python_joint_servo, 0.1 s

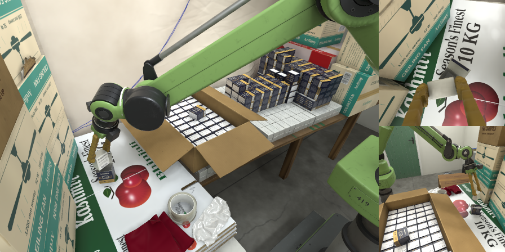R joints 41 50 124 -11 66 29, 741 -668 837, 18 -40 -90, -92 -38 -1, 45. Torso joints 186. Camera 823 -48 1359, -47 -65 -59, -81 58 1
arm.servo_j([0.717, 0.867, 2.170, -0.194, 1.152, 0.509])
arm.gripper.move(0.045)
torso.move(0.186)

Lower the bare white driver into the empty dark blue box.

arm.servo_j([0.695, 0.910, 2.131, -0.323, 1.236, 0.839])
arm.gripper.move(0.038)
